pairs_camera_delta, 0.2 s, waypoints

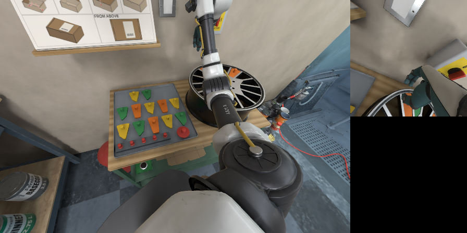R 118 -374 622, -6 61 79, -11 -79 60, 26, tips 15 26 124, 24 67 125, 7 68 125, -10 40 66, -22 39 59. Base. Head -40 49. Camera 1371, 5 -60 -80

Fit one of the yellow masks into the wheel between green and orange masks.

position x=-41 y=+7 z=+52 rotation rx=+0.1 ry=+2.2 rz=+2.5 grip=+1 thumb thumb_x=+0 thumb_y=+0 thumb_z=+0 index index_x=+0 index_y=+0 index_z=+0 middle middle_x=+0 middle_y=+0 middle_z=+0 ring ring_x=+0 ring_y=+0 ring_z=+0 little little_x=+1 little_y=+0 little_z=+0 | base forward=+0 left=+0 turn_left=+0.0 | head pan=+0.1 tilt=+0.0
